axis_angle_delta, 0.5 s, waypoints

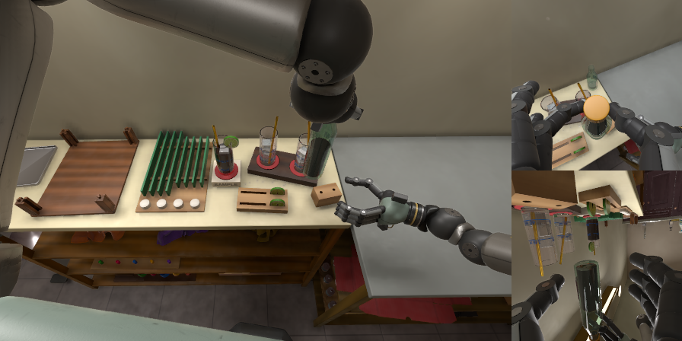R 519 -187 151, 28 96 -9, -96 28 0, 84, tips 0 -52 145, 23 49 147, 0 50 147, -23 49 146. L 570 -90 399, 74 -24 -63, -35 -93 -6, 25, tips 0 22 144, 23 -78 145, 0 -21 146, -23 -78 145. Base. Head 8 52. Camera 129 8 723, 61 9 -79, 14 -99 0

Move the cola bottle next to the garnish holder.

right position: 0.0 0.0 0.0; gripper: 8.4; thumb: 0.0 -0.1 0.0; index: 0.0 0.0 0.0; middle: 0.0 0.0 0.0; ring: 0.0 0.0 0.0
left position: -2.6 0.6 -9.3; rotation: -0.05 0.25 -0.97 1.5; gripper: 1.0; thumb: 0.0 -2.6 -1.2; index: 0.0 0.0 0.0; middle: 0.0 4.0 -2.3; ring: 0.0 0.0 0.0
base: 0.0 0.0 0.0
head: 0.2 -0.1
